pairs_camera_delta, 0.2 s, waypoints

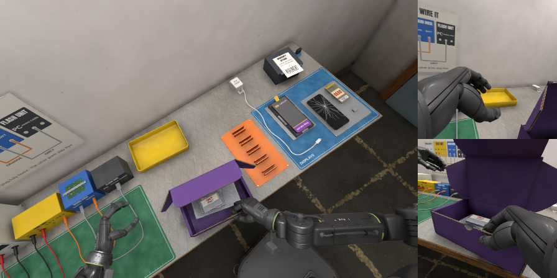R 86 249 698, -54 48 69, -51 -84 18, 0, tips 13 35 104, 18 46 106, 3 44 104, -11 40 102, -23 42 92. L -227 213 621, 63 -37 68, 57 82 -7, 41, tips 13 -13 104, 18 -66 106, 3 -67 105, -11 -67 102, -23 -69 92. Base. Camera 808, -11 -40 -91

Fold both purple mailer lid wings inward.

R: position x=-6 y=-3 z=+2 rotation rx=-0.1 ry=-0.3 rz=-0.9 thumb thumb_x=+1 thumb_y=+18 thumb_z=-9 index index_x=-1 index_y=-13 index_z=-6 middle middle_x=+0 middle_y=-3 middle_z=-1 ring ring_x=+1 ring_y=-3 ring_z=-2 little little_x=+0 little_y=+0 little_z=+0 | L: position x=+0 y=+0 z=+0 grip=+1 thumb thumb_x=+0 thumb_y=+0 thumb_z=+0 index index_x=+0 index_y=+1 index_z=+0 middle middle_x=+0 middle_y=+1 middle_z=+0 ring ring_x=+0 ring_y=+0 ring_z=+0 little little_x=-1 little_y=+0 little_z=+0 | base forward=+0 left=+0 turn_left=+0.0
